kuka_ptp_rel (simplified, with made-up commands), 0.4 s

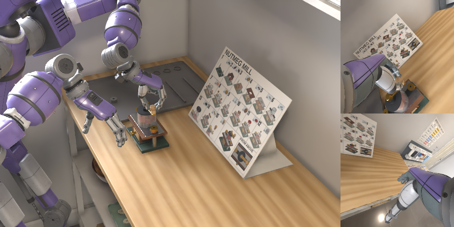R joints 96 51 -57 130 -121 100 -114, 457 -154 264, 0 0 -100, 100 0 0, 96, tips 15 -12 123, 21 106 124, 4 106 125, -13 107 122. L joints -45 139 58 127 58 -84 119, 469 170 172, 2 4 -100, -87 -49 -4, 14, tips 15 -32 124, 23 -62 125, 6 -61 124, -11 -43 56. Torso joints 464. Base. Camera 1070 -1249 1120, -30 79 -54, 94 35 0

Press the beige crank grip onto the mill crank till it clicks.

R: PTP_REL {A1 -0.31, A2 0.07, A3 -0.17, A4 -0.03, A5 -0.21, A6 -0.24, A7 -0.02}
L: PTP_REL {A1 -1.38, A2 -0.37, A3 0.86, A4 -0.12, A5 -0.71, A6 -0.56, A7 -0.30}
L: GRIP(18.6)
L: SET_thumb({thumb_x -2.0, thumb_y 19.8, thumb_z 6.0})
L: SET_index({index_x 0.9, index_y -12.6, index_z 3.6})
L: SET_middle({middle_x 0.4, middle_y -10.5, middle_z 3.7})
SET_torso({t1 1.3})
